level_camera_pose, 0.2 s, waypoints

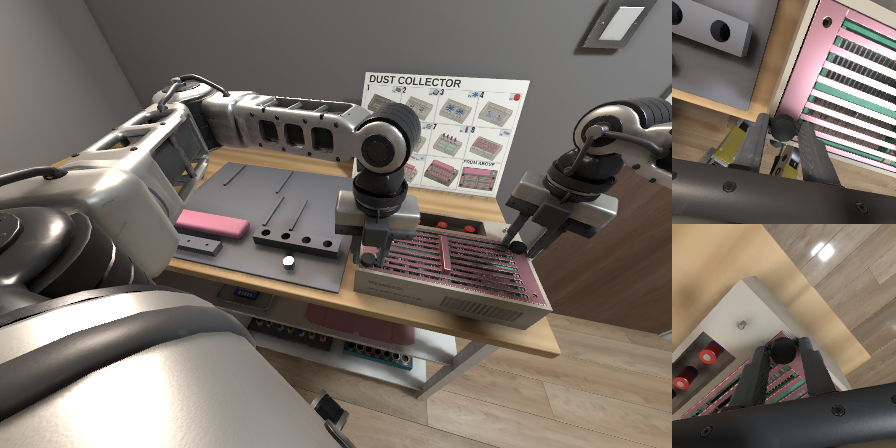R 335 314 273, 0 100 0, 72 0 -69, 31. L 56 315 246, 0 100 0, 99 0 -12, 31. Base. Head 37 44. Camera 1226, 0 69 72, 100 0 0
R584579318500600500572500431031 L514579311500600500599500488031 B500500500 E500500

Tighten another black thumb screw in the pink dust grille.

R584579318500600499597500474031 L514579311500600500595500532031
